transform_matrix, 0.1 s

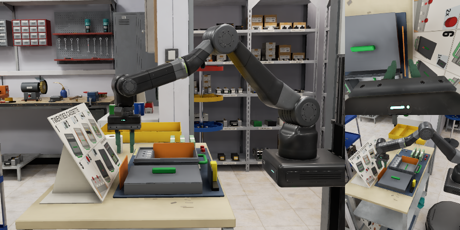R 719 162 123, 1 0 -100, 100 1 1, 34. Base. Camera 550 1384 413, 0 -99 -14, -100 0 -1
matrix: -0.009 1.000 0.006 0.719 1.000 0.009 0.000 0.162 0.000 0.006 -1.000 0.123; gripper: 0.034
base: 0.000 0.000 0.000

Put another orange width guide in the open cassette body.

matrix: 0.011 1.000 0.002 0.724 1.000 -0.011 -0.003 0.168 -0.003 0.002 -1.000 0.110
